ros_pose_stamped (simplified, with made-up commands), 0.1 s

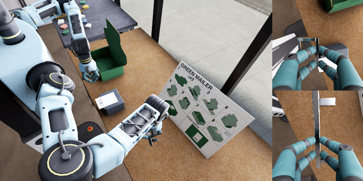R 291 -444 960, -2 7 -100, 89 -46 -5, 6, tips 18 -11 130, 19 11 131, -19 12 130, -19 -10 131. L 263 -5 953, 0 0 -100, 90 -45 0, 0, tips 19 7 131, 19 -9 131, -19 -8 131, -19 8 130. Base. Camera 74 -637 1629, 38 48 -79, 78 -63 -1
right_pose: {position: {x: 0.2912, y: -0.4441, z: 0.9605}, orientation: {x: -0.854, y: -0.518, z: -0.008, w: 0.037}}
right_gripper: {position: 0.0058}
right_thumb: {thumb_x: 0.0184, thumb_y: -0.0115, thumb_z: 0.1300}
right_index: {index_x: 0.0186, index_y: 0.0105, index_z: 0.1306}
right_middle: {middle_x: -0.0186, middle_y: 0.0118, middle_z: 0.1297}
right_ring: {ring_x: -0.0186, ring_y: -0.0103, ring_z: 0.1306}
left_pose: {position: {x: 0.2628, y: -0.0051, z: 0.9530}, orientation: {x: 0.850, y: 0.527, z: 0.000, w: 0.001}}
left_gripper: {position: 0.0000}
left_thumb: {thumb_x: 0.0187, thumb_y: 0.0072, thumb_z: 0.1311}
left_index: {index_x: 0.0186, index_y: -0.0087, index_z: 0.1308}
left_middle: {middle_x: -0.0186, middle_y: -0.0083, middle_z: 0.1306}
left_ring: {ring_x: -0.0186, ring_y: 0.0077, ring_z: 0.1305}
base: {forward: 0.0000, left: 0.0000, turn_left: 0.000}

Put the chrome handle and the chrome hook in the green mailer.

right_pose: {position: {x: 0.2913, y: -0.4437, z: 0.9612}, orientation: {x: -0.854, y: -0.518, z: -0.009, w: 0.037}}
right_gripper: {position: 0.0000}
right_thumb: {thumb_x: 0.0184, thumb_y: 0.0036, thumb_z: 0.1229}
right_index: {index_x: 0.0186, index_y: -0.0153, index_z: 0.1147}
right_middle: {middle_x: -0.0186, middle_y: -0.0111, middle_z: 0.1178}
right_ring: {ring_x: -0.0196, ring_y: 0.0137, ring_z: 0.1176}
left_pose: {position: {x: 0.2628, y: -0.0047, z: 0.9532}, orientation: {x: 0.850, y: 0.526, z: 0.000, w: 0.000}}
left_thumb: {thumb_x: 0.0187, thumb_y: -0.0089, thumb_z: 0.1230}
left_index: {index_x: 0.0186, index_y: 0.0182, index_z: 0.1139}
left_middle: {middle_x: -0.0186, middle_y: 0.0157, middle_z: 0.1166}
left_ring: {ring_x: -0.0186, ring_y: -0.0182, ring_z: 0.1145}
base: {forward: 0.0054, left: 0.0586, turn_left: -0.046}
